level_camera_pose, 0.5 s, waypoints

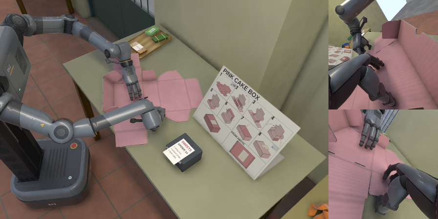R -40 1104 826, 2 99 11, 22 -11 97, 29, tips 17 15 108, 27 77 109, 6 44 75, -13 41 67. L -180 1091 1025, 4 100 -1, -37 3 93, 95, tips 17 9 122, 29 -102 124, 6 -104 124, -18 -103 121. Base. Camera 1107, 0 77 63, 100 0 0
R490776457502599511522489597029t500500500i500500500m500500500r500500500 L455773506504600499463503593095t500500500i500500500m500500500r500500500 B500500500

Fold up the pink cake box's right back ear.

R490766462502599513522487597027t501502500 L455778506500600501463499593093t501495501i500499500m500497501
